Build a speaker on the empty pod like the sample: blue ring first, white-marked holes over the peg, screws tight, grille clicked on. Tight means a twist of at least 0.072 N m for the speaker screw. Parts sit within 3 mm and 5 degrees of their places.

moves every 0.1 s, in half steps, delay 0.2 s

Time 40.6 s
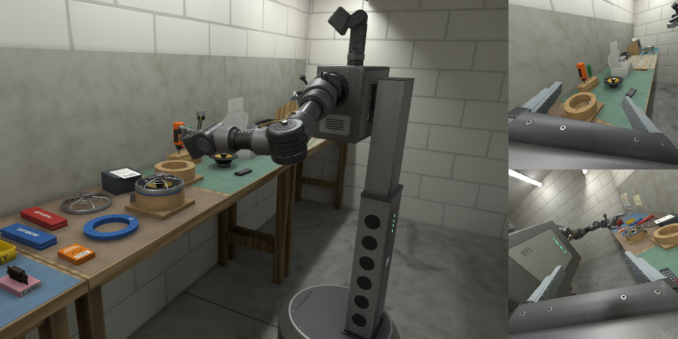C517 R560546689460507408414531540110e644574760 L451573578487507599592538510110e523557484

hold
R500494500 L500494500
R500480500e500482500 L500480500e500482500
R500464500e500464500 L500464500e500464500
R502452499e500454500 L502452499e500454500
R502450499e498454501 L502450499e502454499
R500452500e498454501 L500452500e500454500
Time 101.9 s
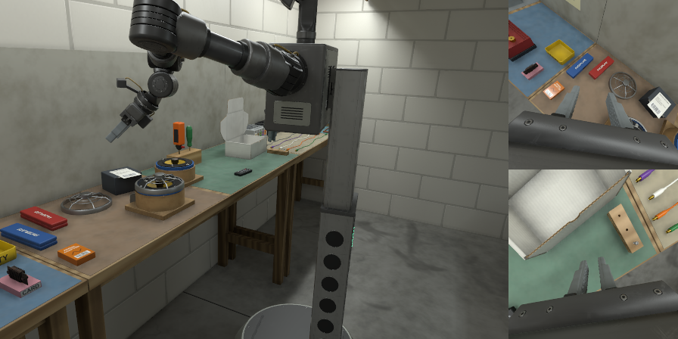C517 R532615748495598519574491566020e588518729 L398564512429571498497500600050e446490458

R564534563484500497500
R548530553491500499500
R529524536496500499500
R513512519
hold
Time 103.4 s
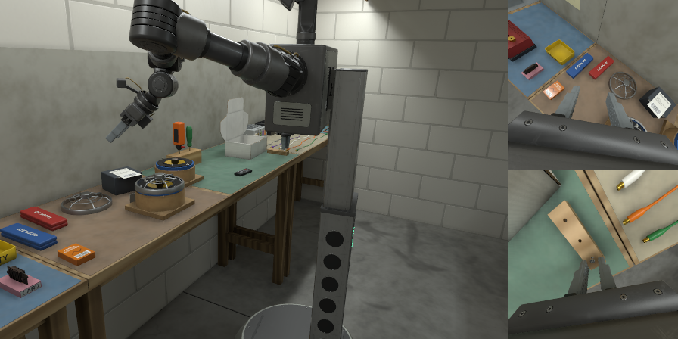C517 R551630767500600500575500567020e583521730 L398564512429571498497500600050e446490458

R501498497502500499480
hold
hold
hold
hold
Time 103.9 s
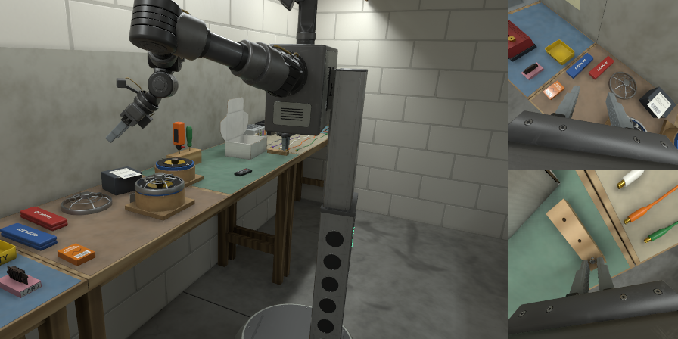C517 R551630766500600501575499567009e583521730 L398564512429571498497500600050e446490458

hold
R500484500
R497468499
R485462493
R466464482502500499500
R443460469509500501500
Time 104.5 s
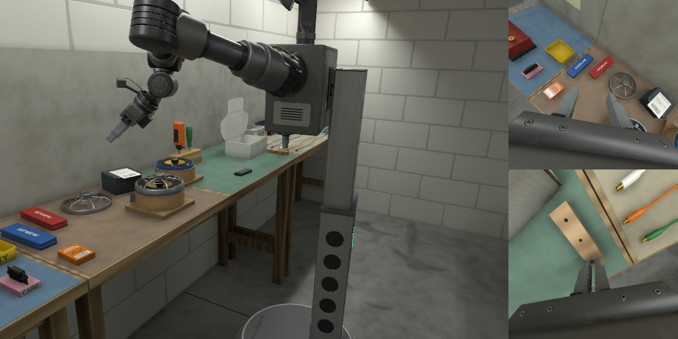C517 R551627766500600501575499567008e585520730 L398564512429571498497500600050e446490458

R426454458516500503500
R417452448523500505500
R415456444526500508500
R412460441525500512500
R414464439524498515500
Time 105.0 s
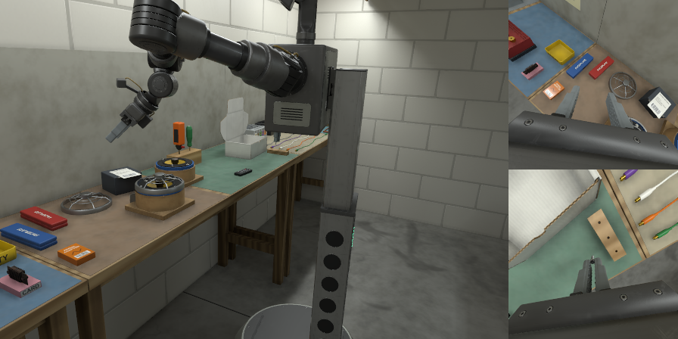C517 R535616758498599512575493566008e587519729 L398564512429571498497500600050e446490459

R412466435520498516500
R415470430513498514500
R416474427506498513500
R417478425499498511500e413490511
R417482418495498510500
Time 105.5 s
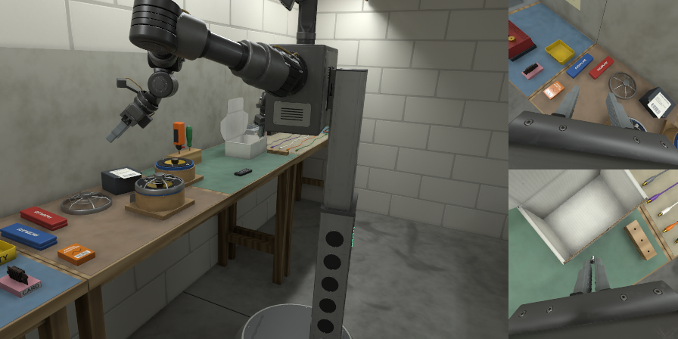C517 R512606741485594532575490565008e577518732 L398564512429571498497500600050e446490459

R419484418492498509500
R422488415490498508500
R424488414490498508500
R424492414492498507500e396492487
R425494409490498508500e394482479
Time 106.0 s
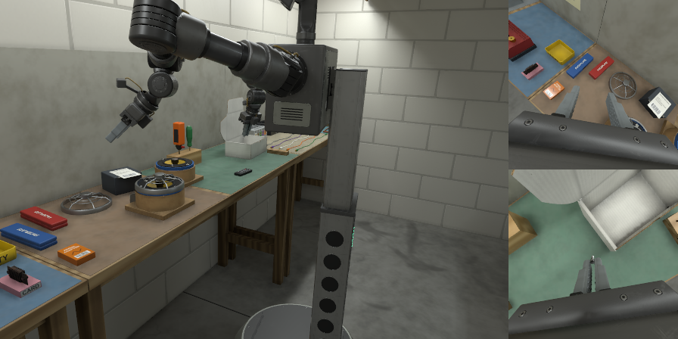C517 R491601719476593528575499567008e553516733 L398564512429571498497500600050e446490459

R425498409490498508500e392478474
R427498411490498508500e400488468
R427498409489498506500e402492461
R433504409488498502500e407502458
R435504408486498496500e407500451
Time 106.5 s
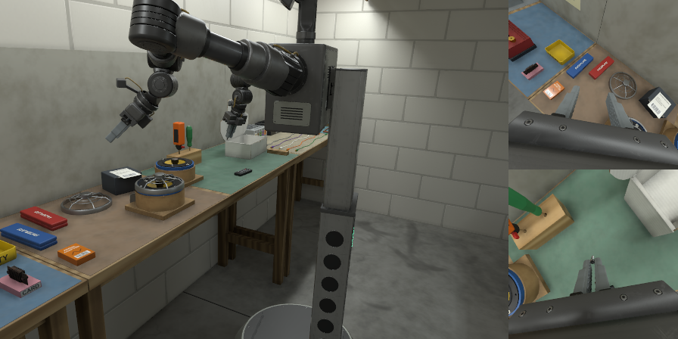C517 R471600696470593520573510567008e525512727 L398564512429571498497500600050e446490459

R436506406485498488500e406498441
R438508405485498482500e408496434
R441510406485498475500
R440510404488500472500
R442514406491500474500e409498400
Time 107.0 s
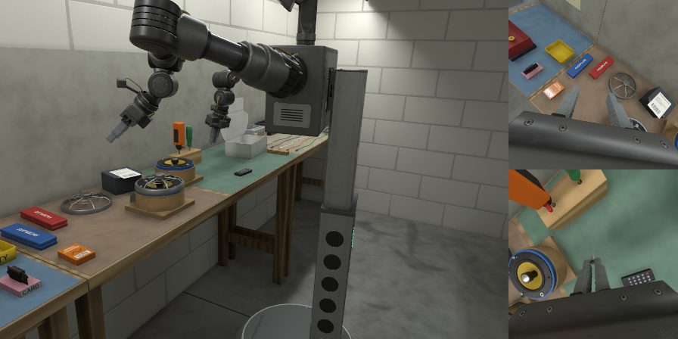C517 R453602671476597508573512567008e500512713 L398564512429571498497500600050e446490458

R444514409494500477500e418490397
R446512417496500482500e429496397
R457512436499500490500
R471510457
R489512480
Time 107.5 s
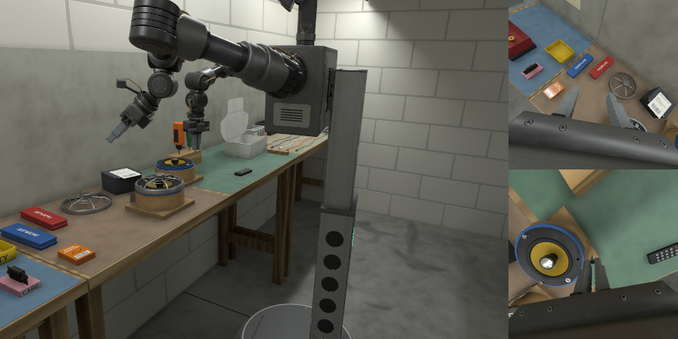C517 R438605647499600500575500567008e477512687 L398564512430571498497500600050e446490459

hold
R501500504500500500500
hold
hold
hold
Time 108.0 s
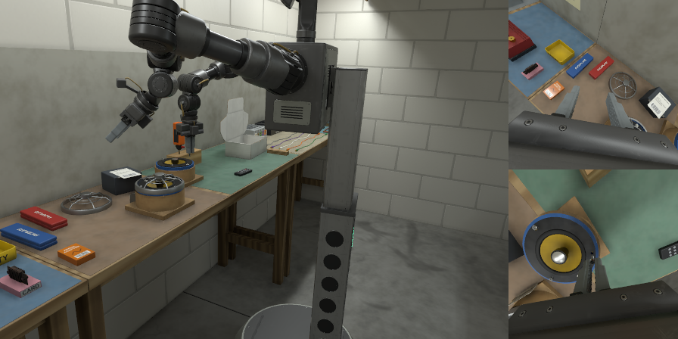C517 R434607641500600500575500567008e474513680 L398564512429571498497500600050e446489459

R497504499
R497508499
R500512500
R500512500
R499512498
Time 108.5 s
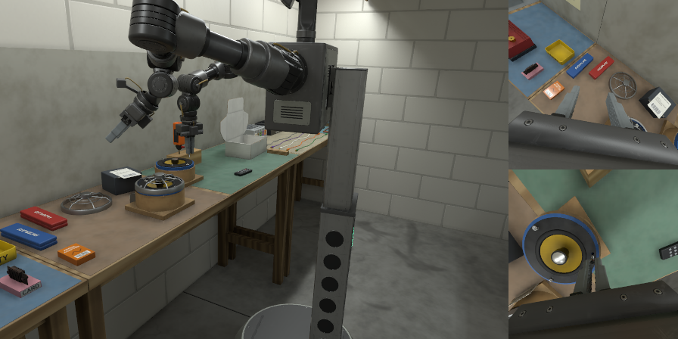C517 R434608641501600501575499567008e473514679 L398564512429571498497500600050e446489459

R499512498
R500512500
R501510502
R501510502
R500512500
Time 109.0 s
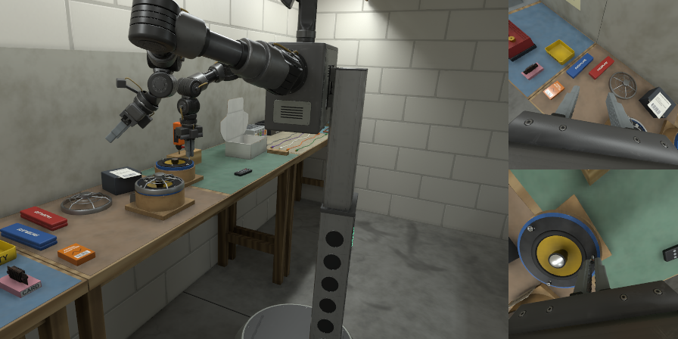C517 R434611641500600500575499567008e473516679 L398564512429571498497500600050e446489459

R502512499
R500512500
hold
R500502500
hold
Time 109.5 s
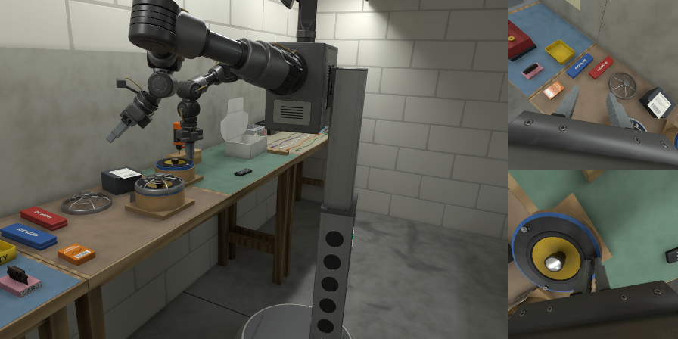C517 R434614641501600500575499567008e473518678 L398564512429571498497500600050e446489459

hold
R500500500500500500512
hold
hold
hold
R500496500
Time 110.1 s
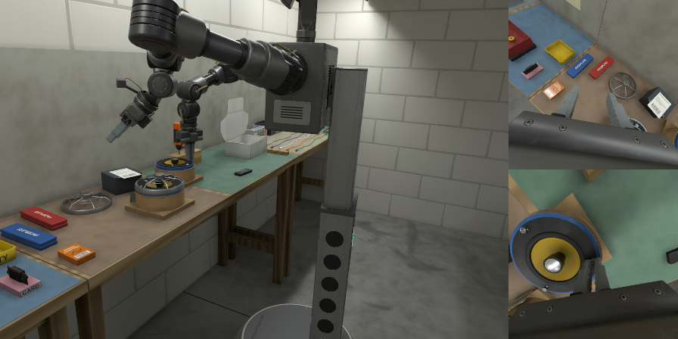C517 R434614641500600500575499567010e473519678 L398564512429571498497500600050e446489459

R501480502500504500500
R499458504501508502540
R494436515500518506540
R491424524499526511530e516434528
R486424532498532513500e522430533
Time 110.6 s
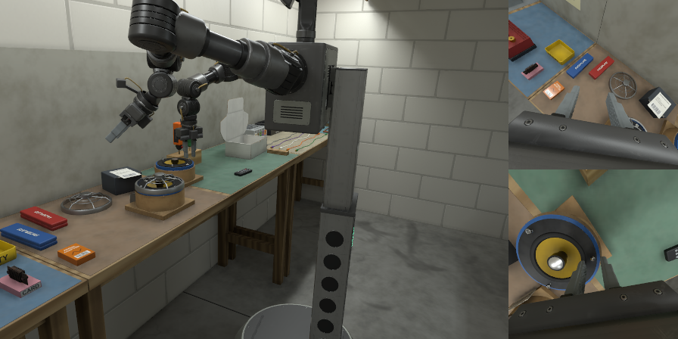C517 R433610641500600501576500565034e473516679 L398564512429571498497500600050e446489459

R480432534499534515500
R477444533498534513500
R476450534498534513500
R476458534498534511500
R474460534495534510500
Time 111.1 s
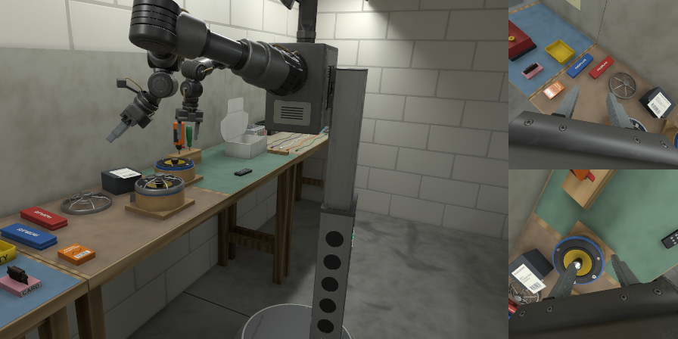C517 R429592649488599501591510541064e479502687 L398564512429571498497500600050e446489459

R472460537496536506500e511472509
R474464536494536502500e506466498
R472468537496536499500e502472493
R471472539495536498500e497484491
R472476543496536493500e494480481
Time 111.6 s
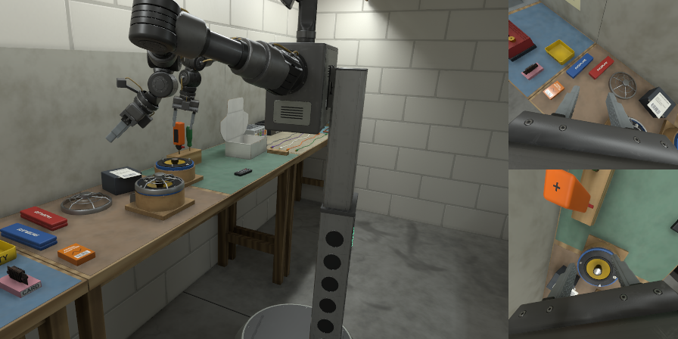C517 R422581658482598503598518509064e482496691 L398564512429571498497500600050e446489459

R474480547494534489500e488482472
R473484556495534487500e482494466
R475490562495534487500e476506462
R483502569495532487500
R492510575495530487500
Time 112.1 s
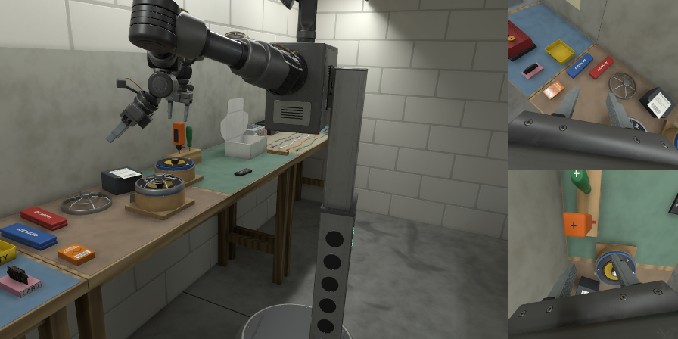C517 R415575671490599502597510477064e479492685 L398564512429571498497500600050e446489459

R500516561499524492500
R504520543501516496500
R503512522500508500500
hold
hold
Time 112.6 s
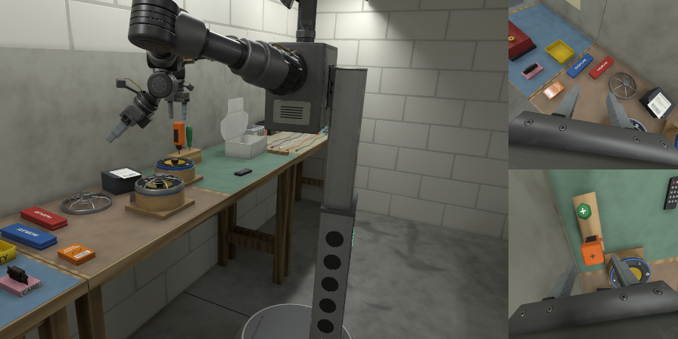C517 R413578686500600500589500454064e474498678 L398564512429571498497500600050e446489459

hold
R501516497
R503534497
R504554499
R503564501
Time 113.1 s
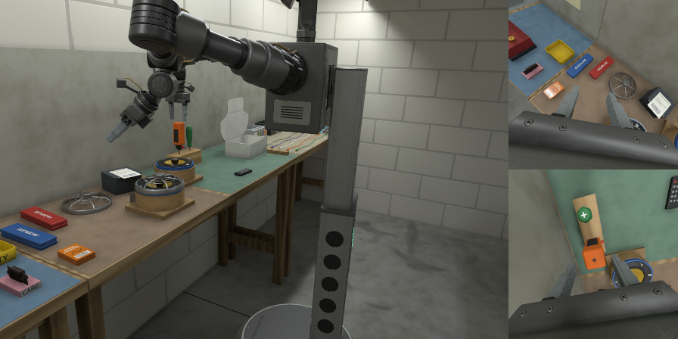C517 R413579687499600501588501453064e474499679 L398564512429571498497500600050e446489459

R500568500
R500566500
R500554500500498500500
R500538500
R500520500
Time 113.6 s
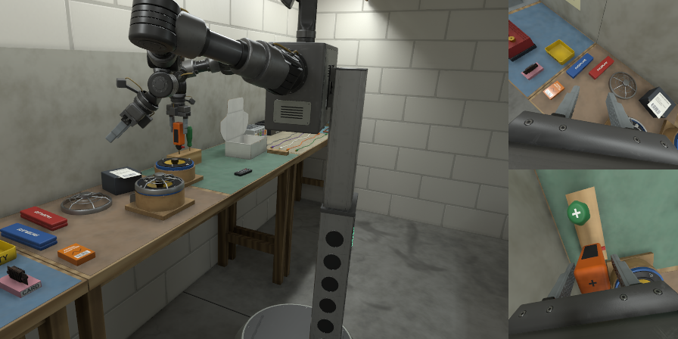C517 R414596687499600500588501453064e474510680 L398564512429571498497500600050e446489459

hold
hold
R500498500500500500466
hold
hold
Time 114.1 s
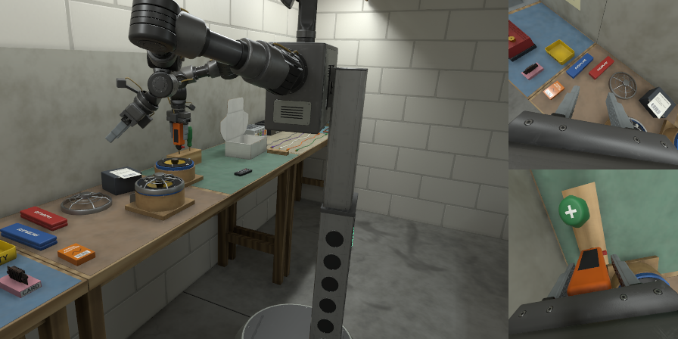C517 R414601687500600500589501454064e473513679 L398564512429571498497500600050e446489459

hold
hold
hold
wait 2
R500478500
R500456500
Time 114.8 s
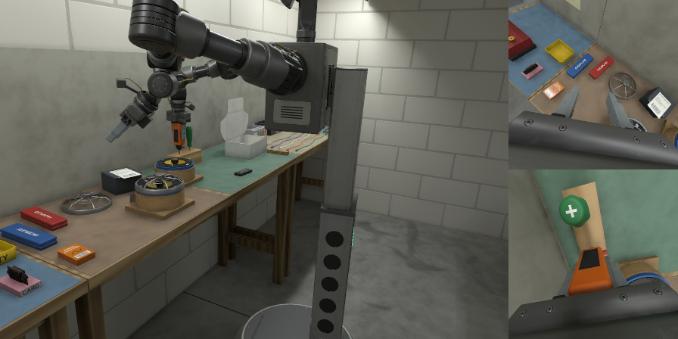C517 R414601687500600501589501454042e473513679 L398564512429571498497500600050e446489459

R502432499
R501422497
R501430496
R499448485500502500500
R492458463501504502500
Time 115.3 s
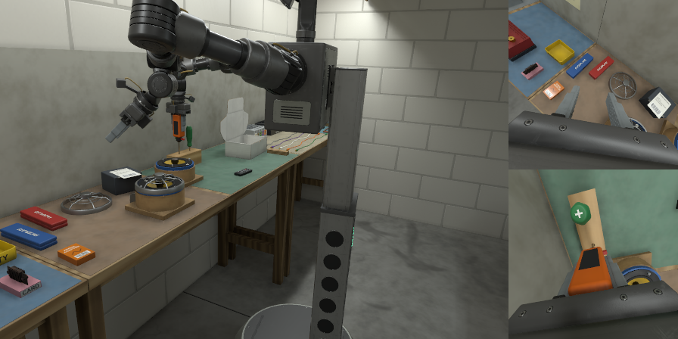C517 R413589687499600501589501454042e474506680 L398564512429571498497500600050e446489459

R485462437501504502500e496462476
R481464413501506504500e490464463
R478466398501508504500e485474450
R478470391498508501500e482478434
R478476393497508499500e477486419
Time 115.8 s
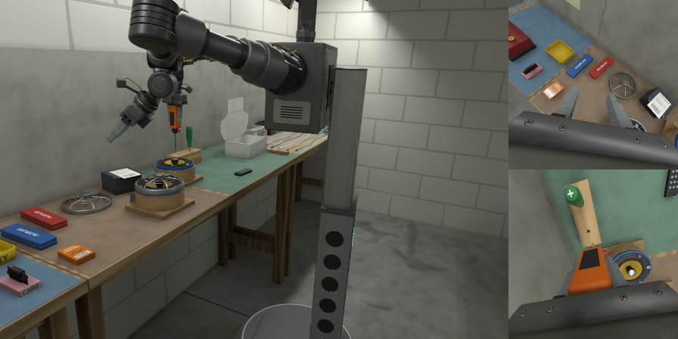C517 R411578675498600501587502451042e473497675 L398564512429571498497500600050e446489459

R480480397499506496500e477496407
R483488407498504494500e479502401
R486494429e487504424
R490498453500502500500e493502449
R497500478
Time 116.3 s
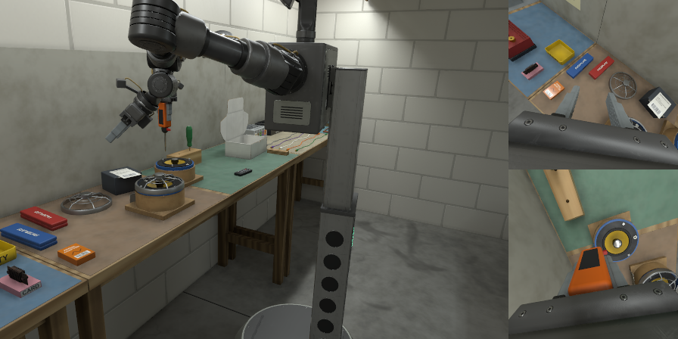C517 R405573648500600500584500446042e467494653 L398564512429571498497500600050e446489459

hold
hold
hold
R502500499
R502512499499500498500
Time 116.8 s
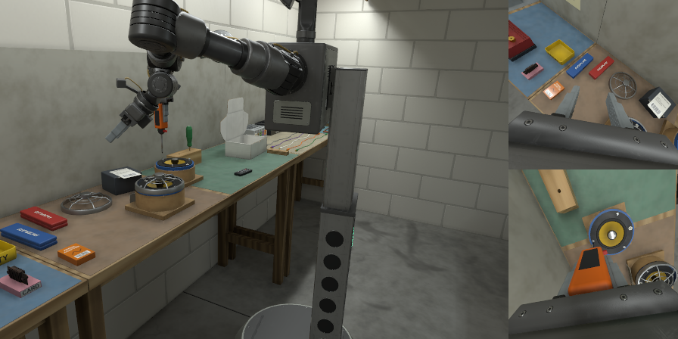C517 R404573641500600500583500445042e467495647 L398564512429571498497500600050e446489459

R502524499
R502530499
R501526502
R501518502
R503514501
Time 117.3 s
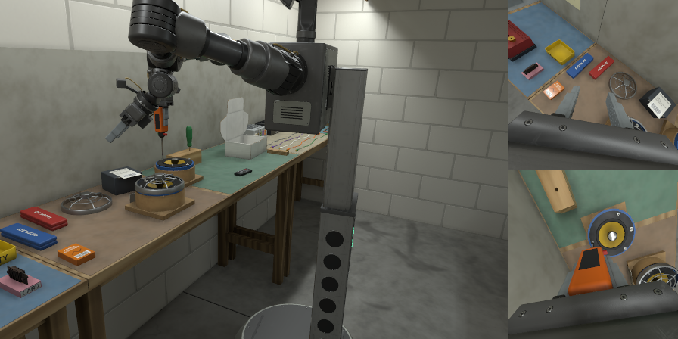C517 R404577641501600500583499445042e466498647 L398564512429571498497500600050e446489459

R502516499
R502514499
hold
hold
hold
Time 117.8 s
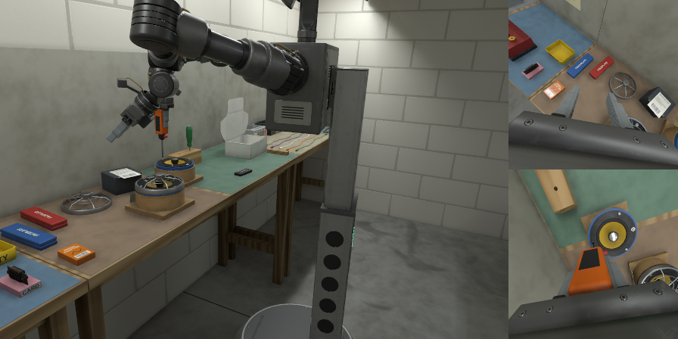C517 R404579641500600500583500445042e466499647 L398564512429571498497500600050e446489459

hold
hold
hold
hold
R500514500
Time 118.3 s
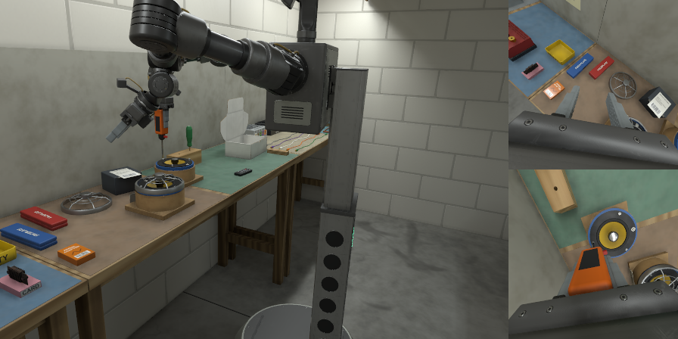C517 R404579641500600500583500445042e466499647 L398564512429571498497500600050e446489459

hold
hold
hold
hold
hold
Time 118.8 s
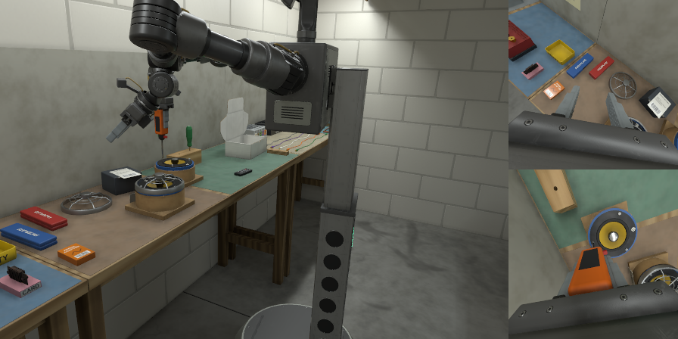C517 R404579641500600500583500445042e466499647 L398564512429571498497500600050e446489459

hold
hold
R503514501
hold
hold
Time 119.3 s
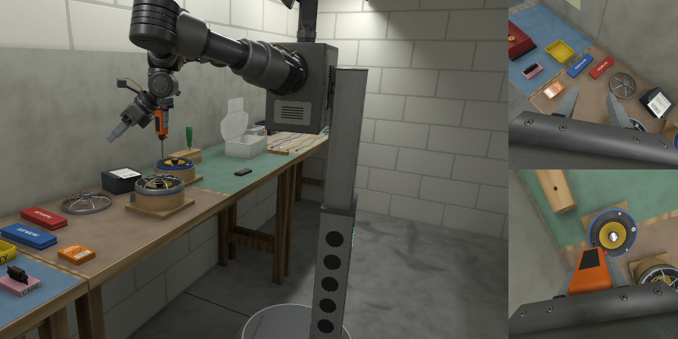C517 R404579641500600500583500445042e466499647 L398564512429571498497500600050e446489459

hold
hold
hold
hold
R500514500
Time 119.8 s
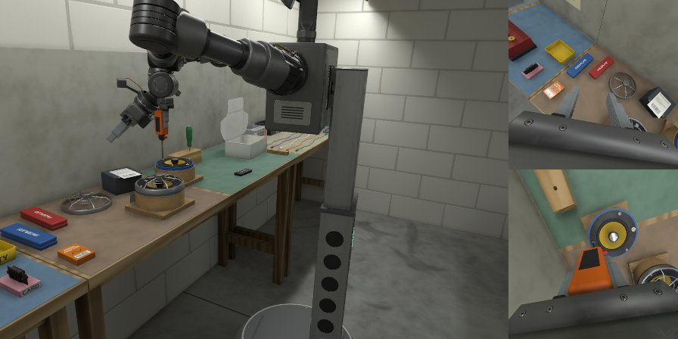C517 R404580641500600500583500445042e466499648 L398564512429571498497500600050e446489459

hold
hold
hold
hold
hold
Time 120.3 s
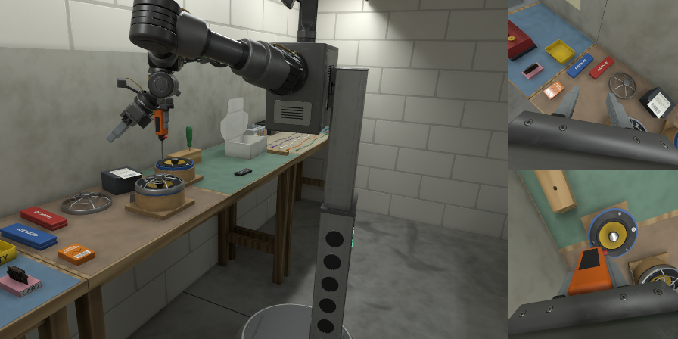C517 R404580641500600500583500445042e466500647 L398564512429571498497500600050e446489459

hold
hold
hold
hold
hold
